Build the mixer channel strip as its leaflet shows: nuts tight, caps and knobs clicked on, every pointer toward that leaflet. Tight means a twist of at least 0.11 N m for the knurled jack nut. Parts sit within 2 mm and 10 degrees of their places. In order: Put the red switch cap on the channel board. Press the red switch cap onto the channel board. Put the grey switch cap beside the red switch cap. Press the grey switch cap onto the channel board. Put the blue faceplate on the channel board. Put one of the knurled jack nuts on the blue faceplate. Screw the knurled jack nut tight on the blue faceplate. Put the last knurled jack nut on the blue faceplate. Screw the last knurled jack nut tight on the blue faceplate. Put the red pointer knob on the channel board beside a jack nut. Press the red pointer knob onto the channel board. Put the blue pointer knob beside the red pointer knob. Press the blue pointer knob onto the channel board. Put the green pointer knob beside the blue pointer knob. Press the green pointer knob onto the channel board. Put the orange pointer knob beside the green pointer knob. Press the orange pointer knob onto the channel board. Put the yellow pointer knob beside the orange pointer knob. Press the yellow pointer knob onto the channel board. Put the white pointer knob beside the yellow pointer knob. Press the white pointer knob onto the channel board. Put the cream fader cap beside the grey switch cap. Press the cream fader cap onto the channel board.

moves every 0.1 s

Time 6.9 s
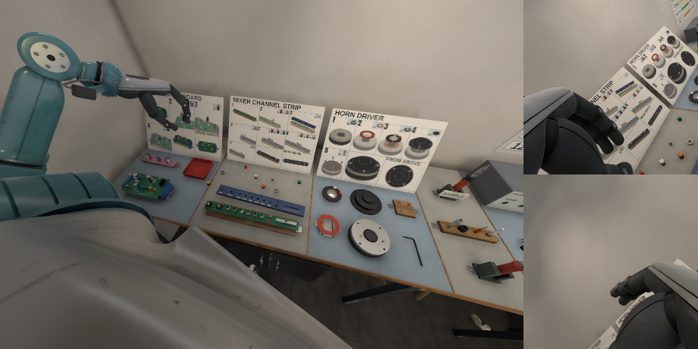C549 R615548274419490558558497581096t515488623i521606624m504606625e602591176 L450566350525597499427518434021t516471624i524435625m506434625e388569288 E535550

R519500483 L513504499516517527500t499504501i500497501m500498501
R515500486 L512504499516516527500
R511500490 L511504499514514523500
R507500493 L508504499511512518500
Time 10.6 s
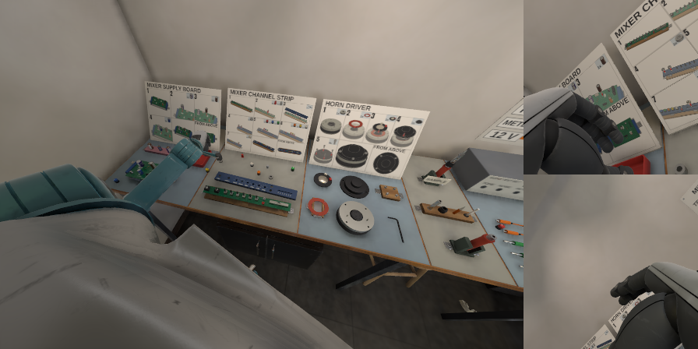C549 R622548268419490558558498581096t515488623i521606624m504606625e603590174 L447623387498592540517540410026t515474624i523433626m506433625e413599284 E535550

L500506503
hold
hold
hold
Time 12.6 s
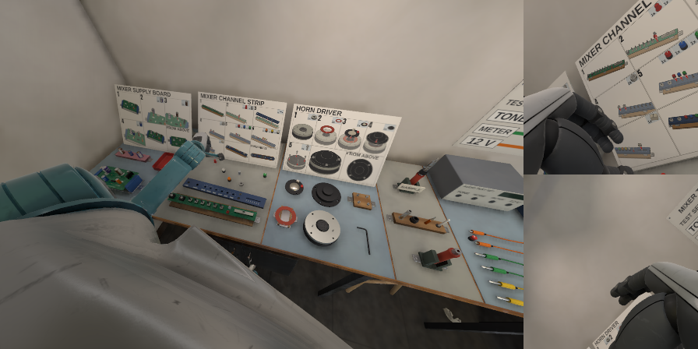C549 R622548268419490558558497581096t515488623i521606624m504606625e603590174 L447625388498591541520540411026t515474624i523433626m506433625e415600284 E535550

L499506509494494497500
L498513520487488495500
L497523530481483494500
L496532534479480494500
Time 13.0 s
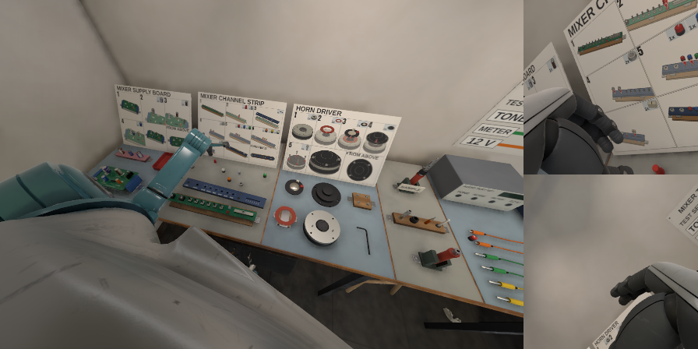C549 R622548268419490558558497581096t515488623i521606624m504606625e603590174 L446632397499598521540520410026t515474624i523433626m506433625e423600296 E535550

L497539530480481495500
L498541523484485497500
L499534513490491499500
L499524506496495500500
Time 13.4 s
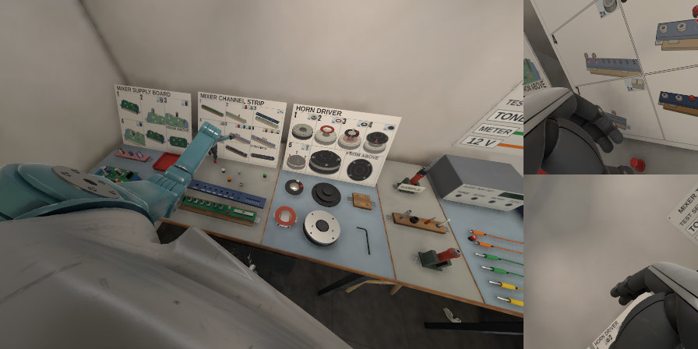C549 R622548268419490558558498581096t515488623i521606624m504606625e603590174 L445647404500600500556500417026t515474624i523433626m506433625e438596312 E535550

L499516502
L500510501
L500505500
hold
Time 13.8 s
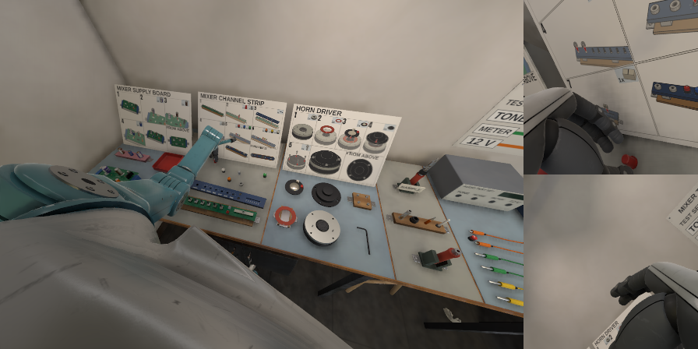C549 R622548268419490558558497581096t515488623i521606624m504606625e603590174 L445651404500600500557500418026t515474624i523433626m506433625e441596313 E535550

hold
hold
hold
L499506500t500497500i500504500m500503500
L499511500t500495500i500506500m500505500
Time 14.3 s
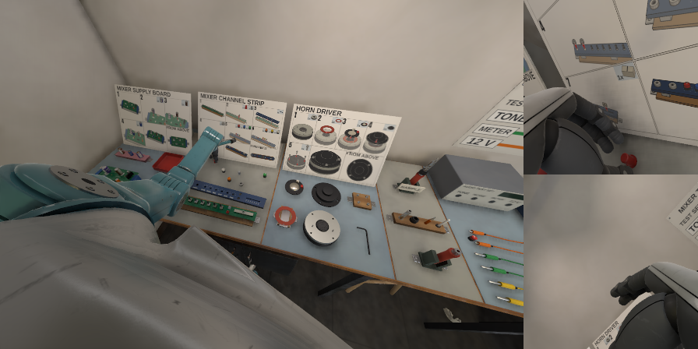C549 R622548268419490558558497581096t515488623i521606624m504606625e603590174 L445653404500600500557500418023t515473624i523435626m506434625e441596313 E535550

L500512500t500495500i500506500m500505500
L500509500t500496500i500506500m500505500
L500505500t500496500i500506500m500505500
Lt500496500i500506500m500505500
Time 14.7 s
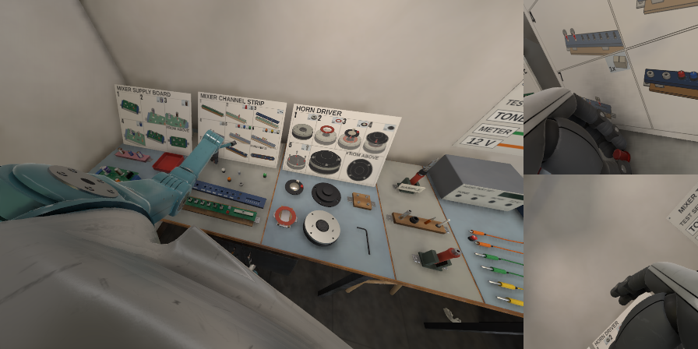C549 R622548268419490558558497581096t515488623i521606624m504606625e603590174 L445656404500600500557500418010t515467624i523442626m506441626e442596313 E535550

Lt500496500i500507500m500505500
Lt500496500i500507499m500505500
Lt500496500i500505499m500505500
Lt500499500m500501500
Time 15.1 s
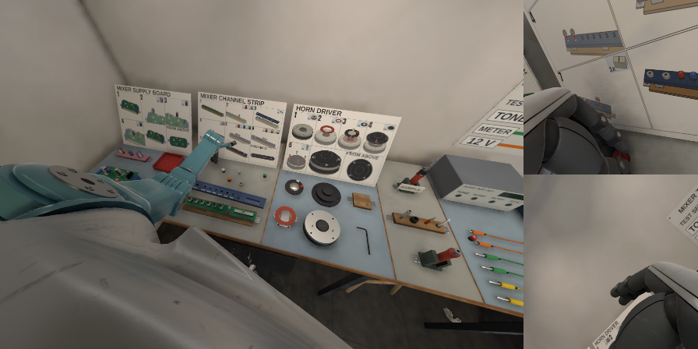C549 R622548268419490558558497581096t515488623i521606624m504606625e603590174 L445656405500600500557500418003t515465625i524447626m506446626e442596313 E535550

L500498500t501495498i499504498m500501498
L502489498502502500500t501492497i499505498m500502498
L504478494505504501500m500503498
L509471485513509502500t501492498
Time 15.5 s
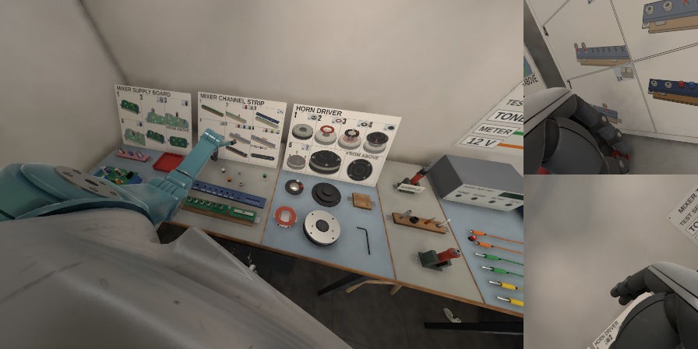C549 R622548268419490558558497581096t515488623i521606624m504606625e603590174 L446650403499600506554505416001t515463624i524449625m506445625e439597310 E535550

L514470475520514503500m500504498
L520474463522519503500t501492498i498505499m500505498e461516443
L524479452521522504500t502491497e462510439
L526486445516523505500t502490497i498506498e465503442
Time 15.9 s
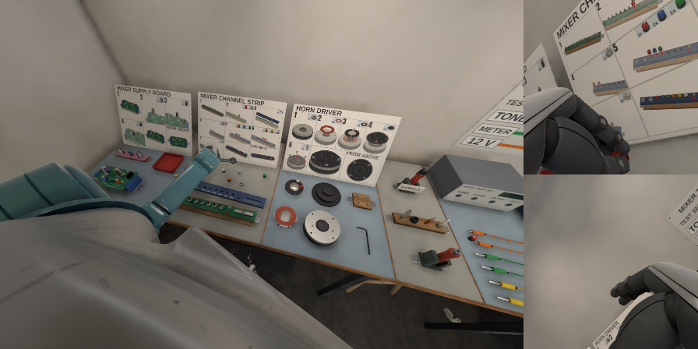C549 R622548268419490558558497581096t515488623i521606624m504606625e603590174 L455639387500593536528534410001t515463624i524449626m507446625e424604288 E535550

L526492442508521505500e469496452
L523496441499519504500
L520499441492517504500
L518502441487516504500
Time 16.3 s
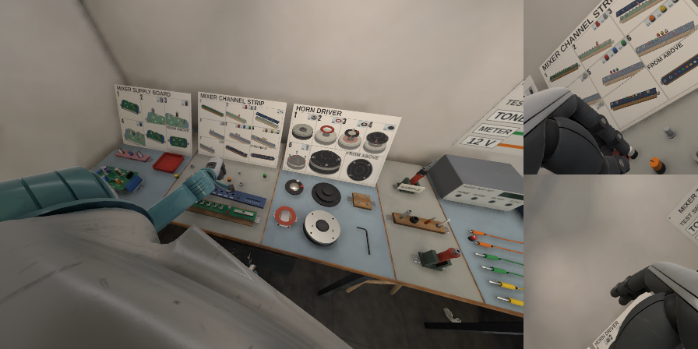C549 R622548268419490558558497581096t515488623i521606624m504606625e603590174 L464637362504594533501533405001t515463624i524449626m507446625e412601272 E535550

L517504441484516504500
L515506442483515504500e476481497
L512510444482514504500e480482500
L509512455484511504500e488488502
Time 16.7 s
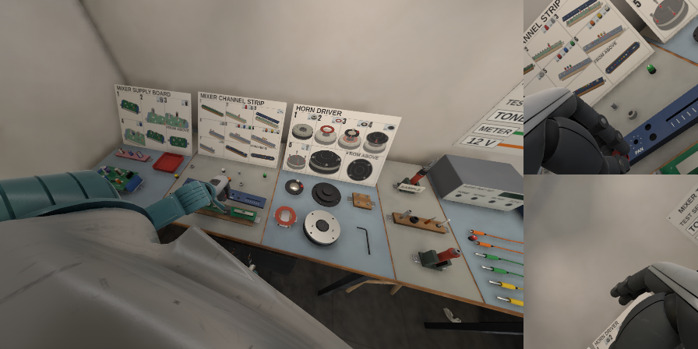C549 R622548268419490558558497581096t515488623i521606624m504606625e603590174 L469640337502600509480509403001t515463624i524449626m507446625e402593269 E535550

L506512470488507503500
L503511483493504501500
L501509492496502500500t501494498i499503498m499504498
L500506496
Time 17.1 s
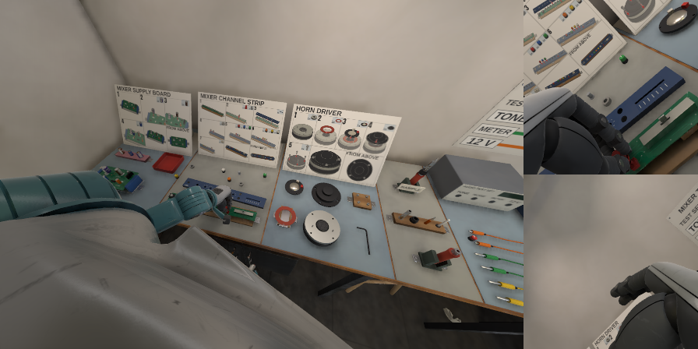C549 R622548268419490558558497581096t515488623i521606624m504606625e603590174 L470644331500600500474500403001t515463624i524449625m506446625e401592269 E535550

L500503499
hold
hold
hold
L501501499501500500500
